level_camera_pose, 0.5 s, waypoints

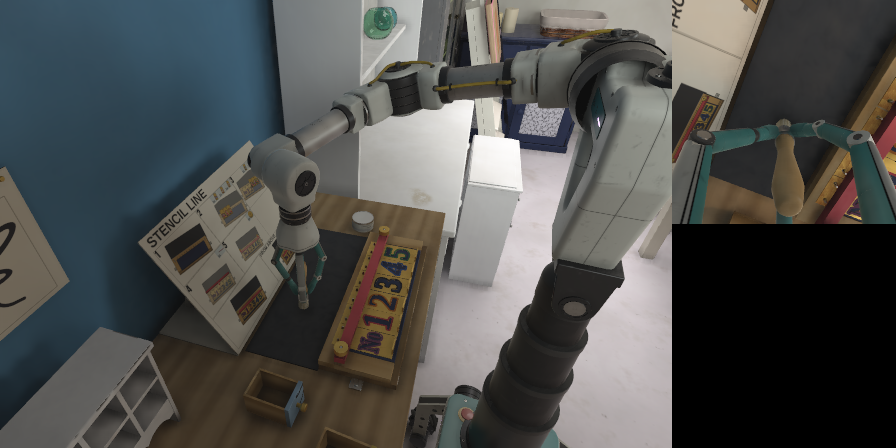R -83 660 630, 0 100 0, 92 0 -39, 16, tips 0 -13 198, 12 7 199, -13 8 199. Base. Camera 716, -1 60 80, 100 2 0
R479665407500600500592500461016t500500500i500500500m500500500 B500500500

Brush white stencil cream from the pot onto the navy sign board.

R487651423500600500592500461002t500512496i480490492m521490492 B500499500
